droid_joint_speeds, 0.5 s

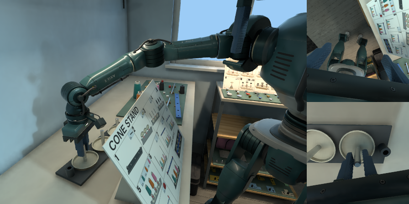R joints 80 42 -101 50 -85 71 -127, 579 -406 886, 2 -2 -100, 71 71 0, 21. L joints 127 13 -89 92 -53 97 -98, 352 -9 1257, 0 0 -100, 0 -100 0, 110. Torso joints 454. Base. Camera 667 113 1295, -53 -73 -42, -82 58 3

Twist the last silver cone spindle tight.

[0.00, -0.01, 0.00, -0.02, 0.01, 0.01, -0.03, 1.00, 0.00, 0.00, 0.00, 0.00, 0.00, 0.00, 0.00, 0.00, 0.000, 0.000, 0.000, 0.000]
